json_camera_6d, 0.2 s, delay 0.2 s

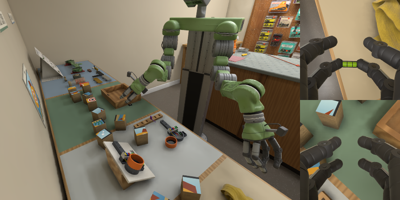R -141 -15 841, -69 54 48, 20 -49 85, 22, tips 18 -19 147, 18 19 147, -18 20 146, -18 -20 146. L 390 221 500, 18 98 -6, -95 16 -27, 36, tips 18 26 147, 18 -26 147, -18 -17 146, -18 17 146. Base. Camera 1430, 0 -87 -50
{"right": {"position": [-0.141, -0.015, 0.841], "rotation": [-0.693, -0.682, -0.233, 0.202, -0.494, 0.846], "gripper": 0.022, "thumb": [0.018, -0.019, 0.147], "index": [0.018, 0.019, 0.147], "middle": [-0.018, 0.020, 0.146], "ring": [-0.018, -0.020, 0.146]}, "left": {"position": [0.390, 0.221, 0.500], "rotation": [0.256, -0.107, -0.961, -0.950, 0.157, -0.271], "gripper": 0.036, "thumb": [0.018, 0.026, 0.147], "index": [0.018, -0.026, 0.147], "middle": [-0.018, -0.017, 0.146], "ring": [-0.018, 0.017, 0.146]}, "base": [0.000, 0.000, 0.000]}

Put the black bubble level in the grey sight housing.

{"right": {"position": [-0.140, -0.016, 0.841], "rotation": [-0.694, -0.682, -0.231, 0.201, -0.493, 0.847], "gripper": 0.022, "thumb": [0.018, -0.019, 0.147], "index": [0.018, 0.019, 0.147], "middle": [-0.018, 0.020, 0.146], "ring": [-0.018, -0.020, 0.146]}, "left": {"position": [0.329, 0.198, 0.567], "rotation": [-0.041, -0.088, -0.995, -0.999, -0.024, 0.043], "gripper": 0.036, "thumb": [0.019, 0.026, 0.146], "index": [0.018, -0.027, 0.146], "middle": [-0.018, 0.004, 0.136], "ring": [-0.018, -0.004, 0.136]}, "base": [0.000, 0.000, 0.000]}
